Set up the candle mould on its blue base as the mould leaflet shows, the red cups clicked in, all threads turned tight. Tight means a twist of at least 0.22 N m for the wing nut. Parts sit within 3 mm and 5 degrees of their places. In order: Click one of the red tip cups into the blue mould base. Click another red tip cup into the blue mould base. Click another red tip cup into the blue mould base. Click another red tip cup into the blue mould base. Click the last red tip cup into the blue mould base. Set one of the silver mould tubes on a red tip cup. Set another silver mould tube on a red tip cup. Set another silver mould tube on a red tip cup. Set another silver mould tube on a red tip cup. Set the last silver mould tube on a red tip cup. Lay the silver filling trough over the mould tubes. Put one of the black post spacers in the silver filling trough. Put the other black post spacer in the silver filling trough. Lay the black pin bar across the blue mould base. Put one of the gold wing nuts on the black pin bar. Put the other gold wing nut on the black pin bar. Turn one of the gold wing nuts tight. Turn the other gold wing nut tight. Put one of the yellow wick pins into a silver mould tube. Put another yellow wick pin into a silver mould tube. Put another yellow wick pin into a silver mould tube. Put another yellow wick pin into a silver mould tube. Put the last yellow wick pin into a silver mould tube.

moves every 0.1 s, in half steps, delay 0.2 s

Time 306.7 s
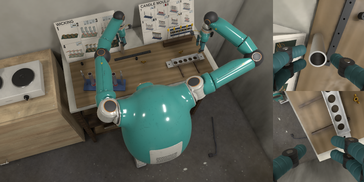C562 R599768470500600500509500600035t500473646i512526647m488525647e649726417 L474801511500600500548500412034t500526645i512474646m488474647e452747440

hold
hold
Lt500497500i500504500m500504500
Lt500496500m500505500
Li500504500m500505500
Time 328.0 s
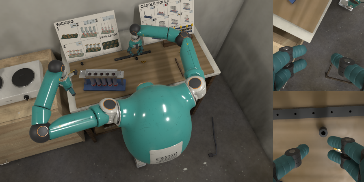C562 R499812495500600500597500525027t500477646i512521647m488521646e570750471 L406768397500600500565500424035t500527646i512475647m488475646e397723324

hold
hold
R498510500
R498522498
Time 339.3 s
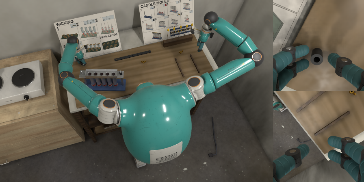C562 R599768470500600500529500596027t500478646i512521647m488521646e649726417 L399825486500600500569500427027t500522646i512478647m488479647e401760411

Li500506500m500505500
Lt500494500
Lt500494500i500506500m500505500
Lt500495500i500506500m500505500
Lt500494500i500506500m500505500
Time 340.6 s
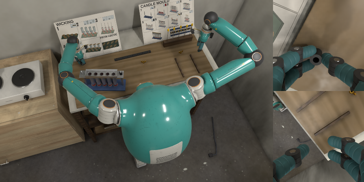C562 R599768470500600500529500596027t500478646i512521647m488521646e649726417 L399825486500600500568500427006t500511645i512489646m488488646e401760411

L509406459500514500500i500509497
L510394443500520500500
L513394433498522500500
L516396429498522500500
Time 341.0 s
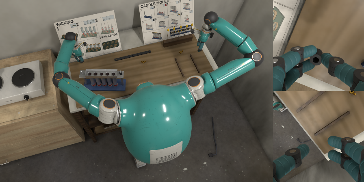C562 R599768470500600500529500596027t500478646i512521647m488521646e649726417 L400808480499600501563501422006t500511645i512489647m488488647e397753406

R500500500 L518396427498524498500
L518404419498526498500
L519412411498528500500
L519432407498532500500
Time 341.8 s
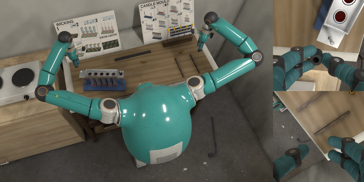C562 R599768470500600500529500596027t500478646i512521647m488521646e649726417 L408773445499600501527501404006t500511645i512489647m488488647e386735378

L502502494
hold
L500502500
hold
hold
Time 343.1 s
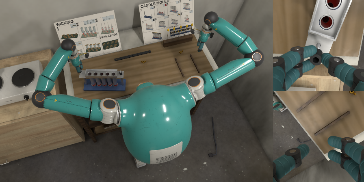C562 R599768470500600500529500596027t500478646i512521647m488521646e649726417 L412778441500600506523506403006t500511645i512489647m488488647e385734369

L500508500
hold
hold
hold
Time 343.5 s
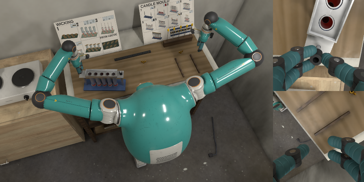C562 R599768470500600500529500596027t500478646i512521647m488521646e649726417 L412781441500600506522506403006t500511645i512489647m488488647e385734369

L500512500
L500522500
L500524500
L500522500
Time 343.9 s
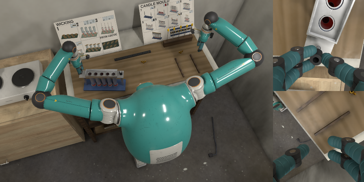C562 R599768470500600500529500596027t500478646i512521647m488521646e649726417 L412783441500600506522506403006t500511645i512489647m488488647e385734369

L500518500
L500516500
L500514500
L500512500
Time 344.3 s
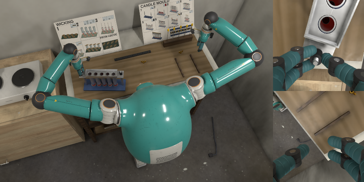C562 R599768470500600500529500596027t500478646i512521647m488521646e649726417 L412787441500600506522506403006t500511645i512489647m488488647e385736368

hold
hold
Lt500491496i500509496m500509496
hold
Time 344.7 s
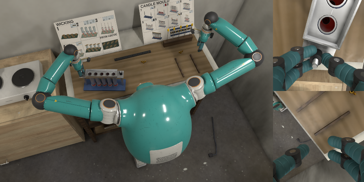C562 R599768470500600500529500596027t500478646i512521647m488521646e649726417 L412788441500600506522506403006t500511645i512489647m488488647e385736368

Lt500493497i500507497m500507497
Lt500497499i500502499m500502499
Lt500501500i500499501m500499501
Lt500502500i500498500m500497500
Lt500503500i500496500m500496500
Lt500504500i500495500m500495500
Lt500509500i500489500m500491500
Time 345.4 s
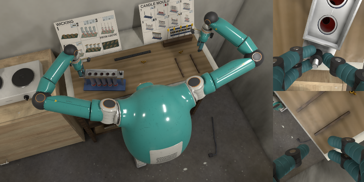C562 R599768470500600500529500596027t500478646i512521647m488521646e649726417 L412789441500600506522506403010t500514645i512488647m488486647e385736368

Lt500507500i500492500m500494500
Li500495500
Lt500502500
hold
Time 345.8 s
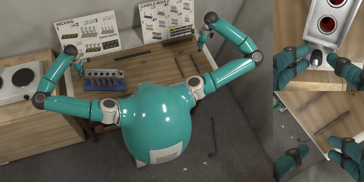C562 R599768470500600500529500596027t500478646i512521647m488521646e649726417 L412789441500600506522506403025t500521645i512479647m488479646e385736368

hold
L500496500
L500476500
L500456500
L500446500
L502450500
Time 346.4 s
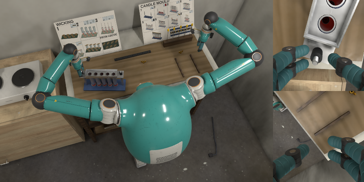C562 R599768470500600500529500596027t500478646i512521647m488521646e649726417 L412784441500600506523506403027t500522645i512479647m488478646e385735368

L500468500
L500490500
hold
hold
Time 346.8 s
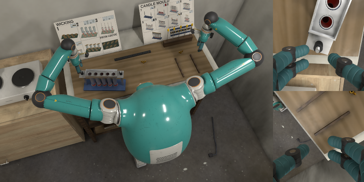C562 R599768470500600500529500596027t500478646i512521647m488521646e649726417 L412777441500600506522506403027t500522645i512479647m488478646e385734369

Lt500503501i500497501m500498501
Lt500515505i500485504m500485504
Lt500534505i500467504m500471504
Lt500542501i500459501m500456501
Lt500537496i500461496m500460496
Li500475495
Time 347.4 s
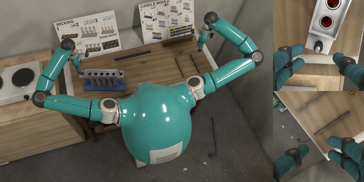C562 R599768470500600500529500596027t500478646i512521647m488521646e649726417 L412777441500600506522506403053t500536650i512465651m488466650e385734369

Lt500512496
hold
Lm500498500
hold
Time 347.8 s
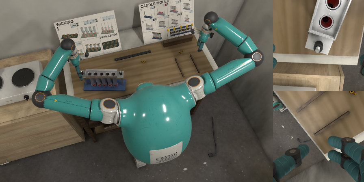C562 R599768470500600500529500596027t500478646i512521647m488521646e649726417 L412777441500600506522506403126t500572646i512428647m488428647e385734369

hold
L510502507t500489500i500508500m500510500
L519504516t500487500i500512500m500513500
L528508524t500488500i500511500
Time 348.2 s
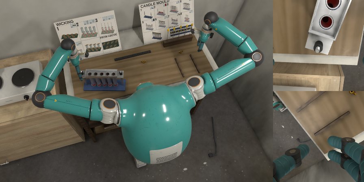C562 R599768470500600500529500596027t500478646i512521647m488521646e649726417 L412777441500600506522506403126t500575645i512427647m488425647e385734369

L538510531t500492499i500510499m500510499
L547512538500498500500t500494500i500510500m500511500e512508557
L555514542t500494500i500511500m500512500e517506566
L560514549498500500500t500494500i500512500m500512500
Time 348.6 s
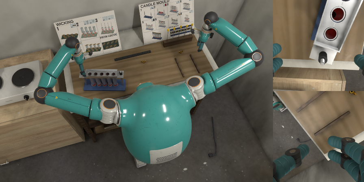C562 R599768470500600500529500596027t500478646i512521647m488521646e649726417 L419779447500600506523506403102t500560645i512441647m488441647e387736380

L564516551t500494500i500511498m500512497
L564516551500498500500t500493500i500511494m500512492
L564516551500498500500t500492500i500512488m500513487
L564516551t500491498i500512486m500512487
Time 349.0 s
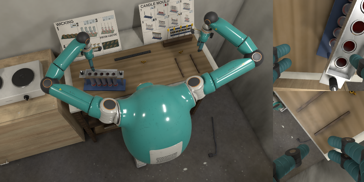C562 R599768470500600500529500596027t500478646i512521647m488521646e649727417 L431782456500600505523504403083t500554645i512453646m488454646e390738392

L564516551498500500500t500491494i500511489m500511491
L566516551t500491491i500510494m500510496
L566516551t500490487i500505498m500502498
L564518551500498500500t500489489i500505500m500504500
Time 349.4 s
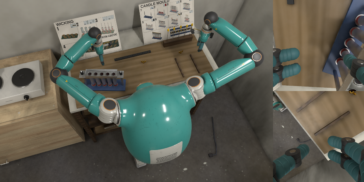C562 R599768470500600500529500596027t500478646i512521647m488521646e649726417 L445785467500600503524503403057t500544644i512469633m488470632e399741408

L564516551t500491493m500502500
L564516551500500500500t500493497m500503500
L564518551498500500500t500494500
L564522551t500505503i500502499m500502499
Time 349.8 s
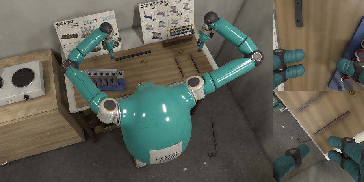C562 R599768470500600500529500596027t500478646i512521647m488521646e649726417 L459789478500600502525502403039t500531630i512475631m488475631e411743421

L562528549t500497500i500501500m500501500
L561536547500498500500
L559542547
L555550544
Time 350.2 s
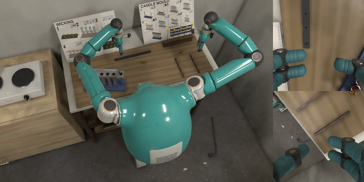C562 R599768470500600500529500596027t500478646i512521647m488521646e649727417 L473794490500600501525501403036t500530631i512477631m488477630e426746432

L551554540
L544560533500500500500
L536562529m500499500
L526556522
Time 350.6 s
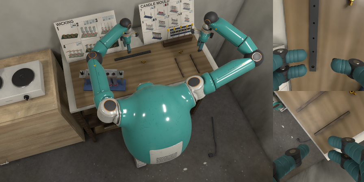C562 R599768470500600500529500596027t500478646i512521647m488521646e649727417 L485804499500600500526500403031t500525630i512477631m488477631e442750438

L519546516
L511534509
L506524504
L502514502
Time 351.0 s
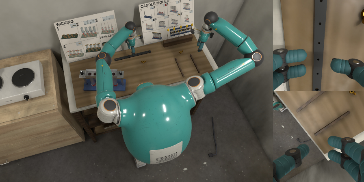C562 R599768470500600500529500596027t500478646i512521647m488521646e649726417 L492817504500600500526500403031t500524629i512477631m488476631e453757440

hold
hold
hold
L500514498
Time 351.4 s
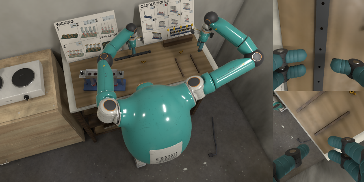C562 R599768470500600500529500596027t500478646i512521647m488521646e649726417 L492820505500600500526500403031t500524629i512477631m488476631e454758440

L502528496500498500500
L502540496
L502544500
L500540500
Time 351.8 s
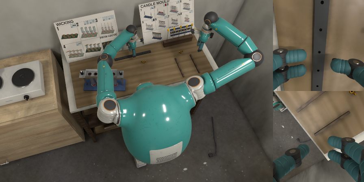C562 R599768470500600500529500596027t500478646i512521647m488521646e649726417 L492824504500600500526500404031t500524629i512477631m488476631e454759440

L500530500
L500518500
hold
hold
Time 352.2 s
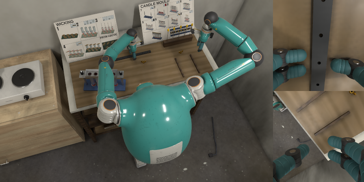C562 R599768470500600500529500596027t500478646i512521647m488521646e649726417 L492831504500600500527500404031t500524629i512477631m488476631e455764440

Lt500496500i500504500m500504500
Lt500495500i500505500m500505500
hold
Li500505500m500505500
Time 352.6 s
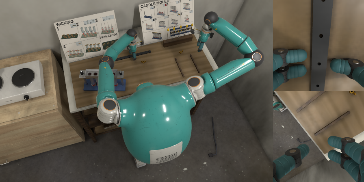C562 R599768470500600500529500596027t500478646i512521647m488521646e649726417 L492832504500600500527500404028t500523629i512478630m488478630e455764440

Lt500498500i500505500m500505500
Lt500498500i500505500
Lt500497500i500505500m500505500
Lt500501500i500499500m500505500
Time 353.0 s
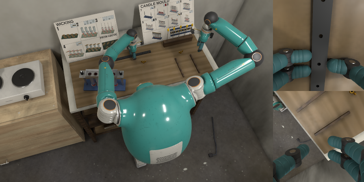C562 R599768470500600500529500596027t500478646i512521647m488521646e649727417 L492832504500600500527500404019t500519629i512484630m488483630e455764440

Lt500501500i500501500m500500501
Lt500495498i500504498m500503498
Lt500488494i500510495m500507495
Lt500484491i500512493m500511493
Lt500486492i500511494m500511494
L500494500t500485492i500513494m500512495
L500484500
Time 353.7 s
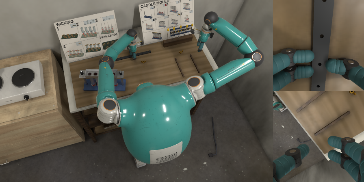C562 R599768470500600500529500596027t500478646i512521647m488521646e649727417 L492832504500600500526500404014t500518629i512486630m488486630e455764440

L498478498t500485491m500512494
L494472494
L485444485498502500500
L476412472498506500500
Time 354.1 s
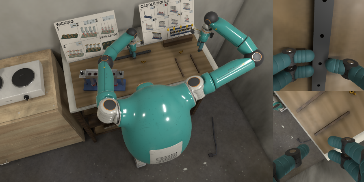C562 R599768470500600500529500596027t500478646i512521647m488521646e649726417 L492828504499600500526500404014t500518629i512487631m488487630e454763440

L463400459500506500500
L454408448500508500500
L445420438500510500500
L437434429498510500500
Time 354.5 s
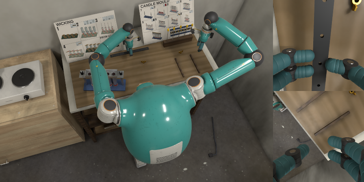C562 R599768470500600500529500596027t500478646i512521647m488521646e649726417 L486810497499600501523501403014t500518629i512487631m488487630e442754438

L430448424498512500500
L428456422498512500500
L428458418496512500500
L428456418496512500500
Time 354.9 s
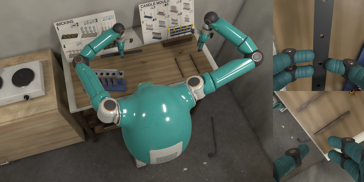C562 R599768470500600500529500596027t500478646i512521647m488521646e649726417 L472796481500600501514501401014t500518629i512487631m488487630e422747430

L428458420498512500500
L428460420498512500500
L430460424498512500500
L437462431498512500500e452474424
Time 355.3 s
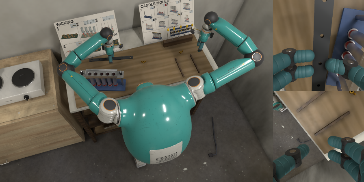C562 R599768470500600500529500596027t500478646i512521647m488521646e649726417 L457787464500600501506501400014t500518629i512487631m488487630e405742415

L454474448498510500500
L472484468
L487494485
hold
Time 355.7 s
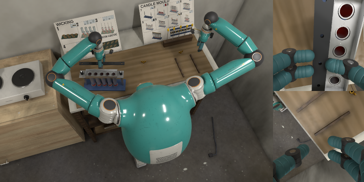C562 R599768470500600500529500596027t500478646i512521647m488521646e649726417 L445780451500600501498501400014t500518629i512487631m488487630e394738399

L498498500
hold
hold
hold
